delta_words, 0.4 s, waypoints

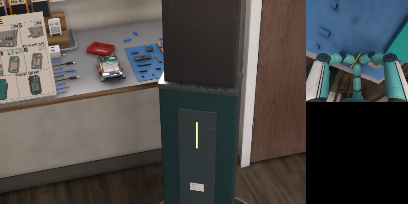R 120 972 1717, 1 100 0, 97 -1 23, 13, tips 0 -15 136, 13 8 136, -13 7 137. Base. Camera 979, -3 55 83, 100 5 0

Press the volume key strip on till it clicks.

R right 0 tipleft 1 close 13t500508500i494497500m507496500 B500500500
